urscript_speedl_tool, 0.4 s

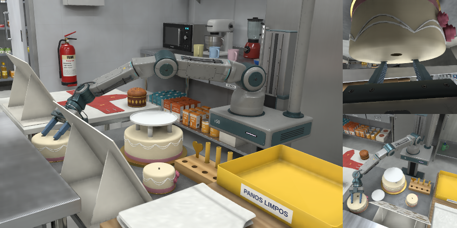R -451 472 1241, -46 57 -68, 84 2 -54, 59. Base. Camera 557, 1 29 96, 100 -2 0

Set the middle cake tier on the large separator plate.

speedl(in_tool([0.060, -0.001, -0.086, 0.05, 0.01, 0.02]), a=5)
rq_move(118)
set_base([0.000, 0.000, 0.000])
